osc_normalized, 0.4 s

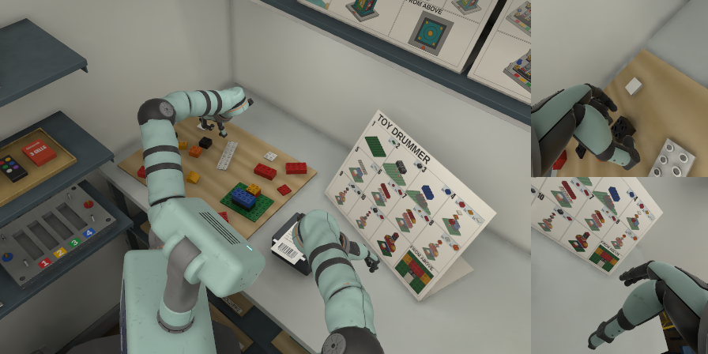R 461 86 186, 0 0 -100, 100 0 0, 81, tips 13 -10 103, 18 89 104, 3 90 105. L 252 747 52, 0 -1 -100, 68 -73 1, 28, tips 13 -11 91, 13 -67 91, 5 -37 62. Base. Camera 134 -476 1140, 16 67 -73, 98 -22 1

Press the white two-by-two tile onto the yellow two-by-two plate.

[0.000, 0.000, 0.000, 0.000, 0.000, 0.000, -1.00, 0.000, 0.000, 0.000, 0.000, 0.000, 0.000, 0.000, 0.000, 0.000, -0.133, 0.445, -0.089, 0.000, 0.000, 0.000, 0.30, 0.000, 0.000, 0.000, 0.000, 0.000, 0.000, 0.000, 0.000, 0.000, 0.000, 0.000, 0.000]
